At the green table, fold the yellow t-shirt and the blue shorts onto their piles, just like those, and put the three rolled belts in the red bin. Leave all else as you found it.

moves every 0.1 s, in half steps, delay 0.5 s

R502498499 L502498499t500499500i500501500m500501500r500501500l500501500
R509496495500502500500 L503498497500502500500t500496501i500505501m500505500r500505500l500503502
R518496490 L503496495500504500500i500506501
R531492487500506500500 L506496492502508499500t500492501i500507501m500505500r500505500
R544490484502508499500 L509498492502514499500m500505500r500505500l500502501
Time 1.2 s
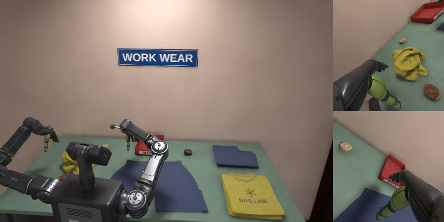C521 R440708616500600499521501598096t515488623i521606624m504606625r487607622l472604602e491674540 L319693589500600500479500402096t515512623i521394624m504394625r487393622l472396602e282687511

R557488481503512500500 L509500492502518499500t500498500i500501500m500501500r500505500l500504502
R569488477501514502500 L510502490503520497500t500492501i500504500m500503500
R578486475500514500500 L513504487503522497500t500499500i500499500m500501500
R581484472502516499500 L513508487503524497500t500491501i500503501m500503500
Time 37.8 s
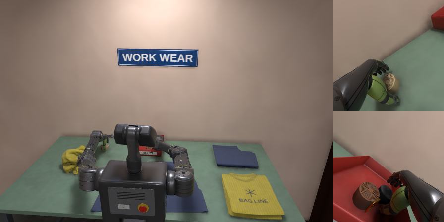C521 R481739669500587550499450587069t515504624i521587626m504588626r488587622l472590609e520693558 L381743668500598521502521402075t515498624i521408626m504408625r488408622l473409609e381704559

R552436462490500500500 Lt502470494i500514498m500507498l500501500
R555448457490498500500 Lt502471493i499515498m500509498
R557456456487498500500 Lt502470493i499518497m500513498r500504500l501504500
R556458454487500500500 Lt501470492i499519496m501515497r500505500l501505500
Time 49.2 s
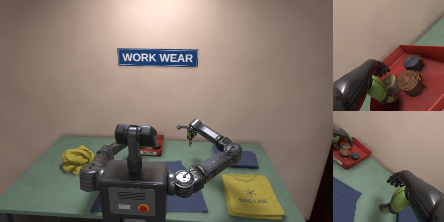C521 R540701616499599514500486599067t515506625i521587626m504587626r488587622l472589609e584667523 L457741672514592536468539414065t515493624i521414626m504413625r487414622l473411609e407698566

R474510516t500502499i500497499m500498499 L491430474t500488500i500511500m500512500r500512500l500510500e459474497
R473510517497502500500t500508499i500495499m500497499 L489436462500502500500t500488500i500511500m500512500r500512500l500510500e451478497
R471512519t500502500i500499500m500500499 L489462455498512504500t500499500i500500499m501500500r500505500e451486494
R472510520497502500500i500501500m500501500 L489486455495522507500t501492499i500504499m501502499r500504500l500505500
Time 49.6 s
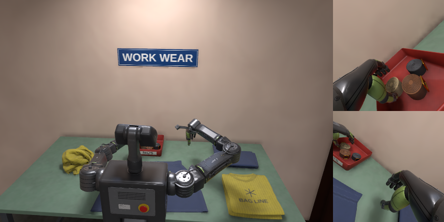C521 R537702618499599513501487599042t515518625i521575626m504574626r488575622l472577610e581667526 L457733671514592536468539414065t515493624i521414626m504413625r487414622l473411609e404693567

R472512520 L489500452494528508500t500497500i500504500m500504500l500503500
R472512520497502500500 L489500449494528508500i500505500m500505500l500503500
R474512519 L488500445494528508500i500501500m499500500
R474510519t500499500 L489500442494528508500t501487498i500506499m500502499
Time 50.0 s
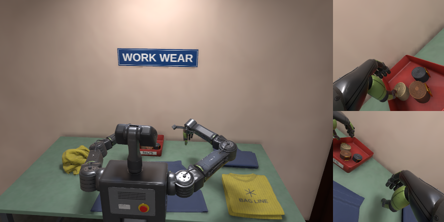C521 R532705622500599511502489599033t515523624i521570625m504571625r488573622l472575609e577667531 L455719666514592536466539414043t515482624i521424626m504424625r487425622l473421610e393688566

R472510520498502501500 L489500439492528509500t500499500i500499500m500501500
R472512520497502500500 L489500436492528509500t500493499i500504500m500503500
R475512520497502500500 L488500432494528508500t499506501i500498501m500500501e464498485
R475512520 L488502429494528508500e462494482
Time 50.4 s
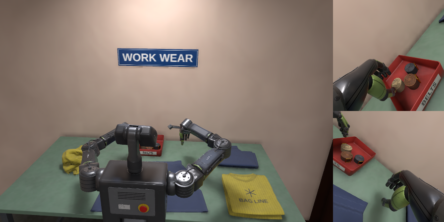C521 R527708627500600509503491600035t515522625i521572625m504572625r488573622l472575609e571667537 L453719656515594530448533421037t515479624i521427625m504427625r487427622l473425610e384689563

R474510519497502500500 L489502426494528508500
R474512519 L488502422494528508500
R474512519 L488504419492528506500
R474512519498502501500 L488506416491528508500
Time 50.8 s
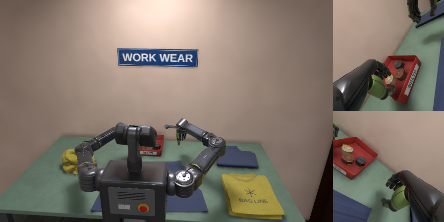C521 R521711632500600507504493600036t515521625i521572625m504572625r488573622l472575609e565668542 L451719642514596523431526432030t515474624i521429625m504428625r487428622l473425610e375689560

R475512520497502500500 L487506412492528509500
R475512520 L487508409494526508500
R474512519497502500500 L487510402494526508500e464496472
R474512519 L487510399494528508500
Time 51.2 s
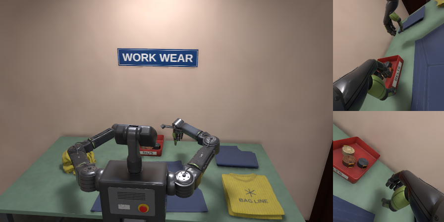C521 R515714636500600505505495600036t515521625i521572625m504572625r488573622l472575609e559669547 L448720626512598516417519447035t515478625i521428626m504427626r487428622l473425610e367689555

R474510519 L487510396492528509500
R477512519498502501500 L489512395492528509500
R478512518 L488514398494526508500
R480510517 L489514405494522508500
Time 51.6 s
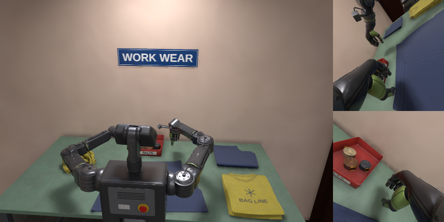C521 R510718641500600503506497600036t515521625i521572625m504572625r488573622l472575609e551671551 L445722607509599510408512464036t515478625i521428626m504427626r487428622l473425610e359689549

R483506514499500498500 L491512417495518507500
R486506509 L494510430495516504500
R489504506500502500500 L495508444495512504500
R494502505 L497504461497508503500
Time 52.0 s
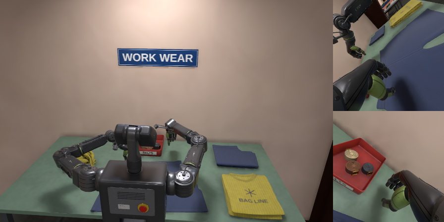C521 R504721646500600501507499600036t515521625i521572625m504572625r488573622l472575609e542673555 L442725585504600504401505483036t515478625i521428626m504427626r487428622l473425610e352689543

L501502479e497492497
R500500500500500500500 L501500492498502501500e501496502
R502498499 Le503498503
hold
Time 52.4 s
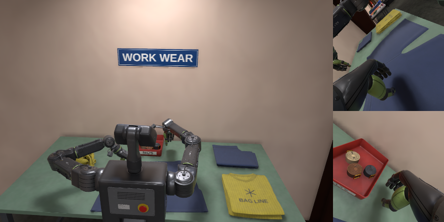C521 R501722648500600500507500600036t515521625i521572625m504572625r488573622l472575609e537674556 L440727570501600501400501495036t515478625i521428626m504427626r487428622l473425610e349690539

hold
R502496496
hold
L504498499
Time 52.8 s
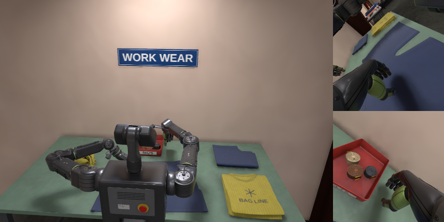C521 R500723649500600500508500600036t515521625i521572625m504572625r488573622l472575609e534674557 L440728565500600500400500499036t515478625i521428626m504427626r487428622l473425610e348689538

L507498499
hold
hold
hold
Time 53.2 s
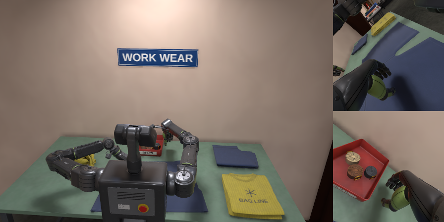C521 R500723649500600500508500600036t515521625i521572625m504572625r488573622l472575609e535674557 L440728565500600499400500499036t515478625i521428626m504427626r487428622l473425610e348689538

B498500503
B491502513
B480505530
B469507546
B460508558
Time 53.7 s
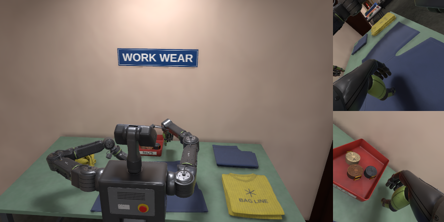C521 R500723649500600500508500600036t515521625i521572625m504572625r488573622l472575609e535674557 L440728565500600499400500499036t515478625i521428626m504427626r487428622l473425610e348689539

L496496493502500499500 B455509565
B455509567
B458508562
B465507552
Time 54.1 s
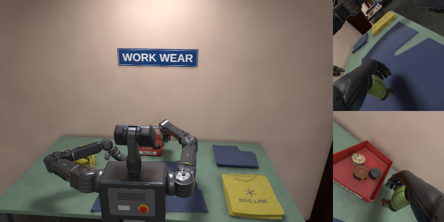C521 R488724647500600499502501600036t515521625i521572625m504572625r488573622l472575609e526674555 L434728559499600499400499494036t515478625i521428626m504427626r487428622l473425610e341689522

B474505539
B486503522
hold
hold
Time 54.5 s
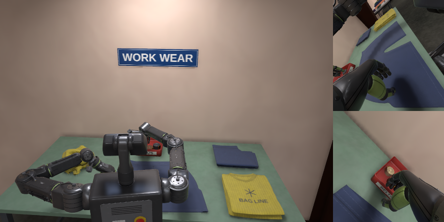C521 R449722628500600500483500599036t515521625i521572625m504572625r488573622l472575609e504674547 L413728531500600500403500475036t515478625i521428626m504427626r487428622l473425610e329689478

hold
hold
hold
hold
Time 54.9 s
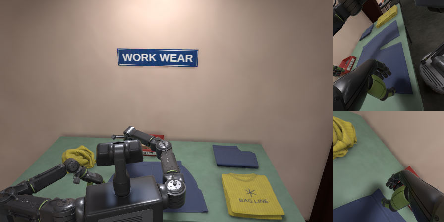C521 R432722616500600500473500596036t515521625i521572625m504572625r488573622l472575609e496674542 L405728517500600500406500465036t515478625i521428626m504427626r487428622l473425610e328689461

hold
hold
hold
hold
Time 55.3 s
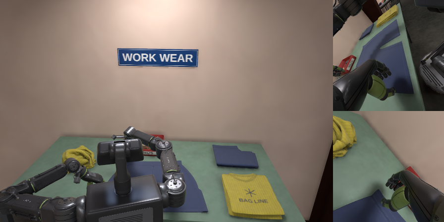C521 R432723618500600500474500596036t515521625i521572625m504572625r488573622l472575609e497674543 L405728518500600499406500465036t515478625i521428626m504427626r487428622l473425610e327689462

R505508493t500499500i500501500m500501500r500501500l500501500 L505506496t500501500i500499500m500499500r500499500l500499500
R508520491 L505516496
R508534491 L505526496
R509540492 L505530496
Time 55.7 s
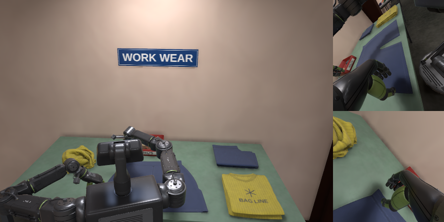C521 R432723618500600500474500596036t515521625i521572625m504572625r488573622l472575609e497674543 L405728518500600499406500465036t515478625i521428626m504427626r487428622l473425610e327689462

R508546494 L505534496
R505544496 L503534500
R503544497 L502534499
R503544497 L502532499503498500500
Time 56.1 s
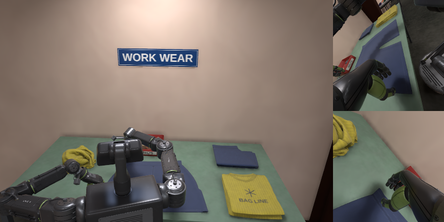C521 R433726617500600500474500596038t515521625i521573625m504573625r488573622l472576609e499676543 L405730518500600500406500465037t515479625i521427626m504426626r487427622l472425610e327691461

R502536499 L502528499
R502528499 L502520499
R502514499 L502510499
hold
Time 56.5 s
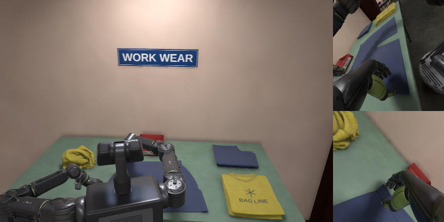C521 R434735616500600500474500596038t515520625i521573625m504573625r488573622l472576609e500680543 L406737517500600499406500466037t515479625i521427626m504426626r487427622l472425610e328693461

hold
hold
R503500497 L502500499
R502502499 L502504499
